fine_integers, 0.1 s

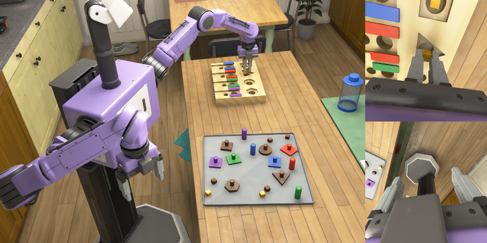R 375 -330 340, 0 0 -100, -41 -91 0, 94. L 300 748 74, 0 -1 -100, 89 46 0, 16. Base. Camera 824 -863 1082, -39 68 -62, 89 45 -8
37536,-32977,34030,30719,-6545,-16,9400,30033,74844,7376,16349,26812,-80,1568,0,0,0

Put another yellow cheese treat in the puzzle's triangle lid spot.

37535,-32954,34043,30719,-6544,-15,9400,29961,74914,6059,16350,26814,-64,1264,1,0,0
